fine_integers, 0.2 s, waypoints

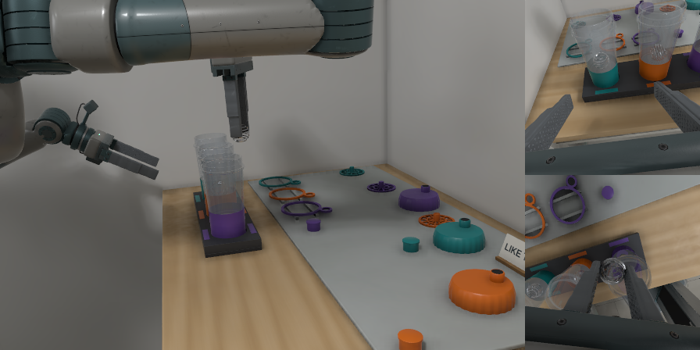R 428 -392 246, 1 -1 -100, -100 -6 -1, 39. L 528 -104 132, 43 -75 -50, -87 -50 0, 128. Base. Camera -547 -785 427, 91 32 -26, 32 -95 -7
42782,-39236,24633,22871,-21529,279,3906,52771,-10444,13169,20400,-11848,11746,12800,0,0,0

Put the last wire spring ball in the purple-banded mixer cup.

38885,-36239,23776,22854,-21505,-49,3422,52801,-10487,13145,20412,-11857,11751,12800,14,-2,5
